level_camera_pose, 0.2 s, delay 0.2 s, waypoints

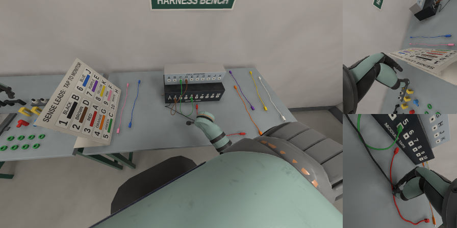R 211 614 336, 19 98 -7, 38 0 92, 2, tips 13 29 104, 13 51 104, 5 36 61. L -510 275 227, -24 97 8, -31 0 -95, 15, tips 13 -20 104, 13 -59 105, 5 -36 62. Base. Head -26 55. Camera 627, 1 83 55, 100 -1 0
R553653334519598493538500592002t500500500i500500500m500500500 L373569307476597508469500405015t500500500i500500500m500500500 B500500500 E500500

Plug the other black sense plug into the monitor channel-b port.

R553654334519598493537500593013t499491501i499504501m500500501 L372569307477597508469500405016t500501501m500499500 E497500
